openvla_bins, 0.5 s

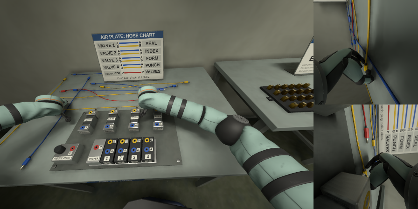R 30 -6 584, 56 45 70, -28 -69 67, 12, tips 14 22 91, 14 57 92, 5 36 63. L -535 31 571, -69 51 51, 3 72 -69, 12, tips 14 -22 90, 14 -57 92, 5 -37 62. Base. Head 9 33. Camera 420, -3 -69 -72

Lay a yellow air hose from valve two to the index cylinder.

128 128 128 128 128 128 7 128 131 128 129 121 128 128 128 128 128 128 128 128 128 128 8 128 125 128 129 135 128 128 128 128 128 128 128 128 128
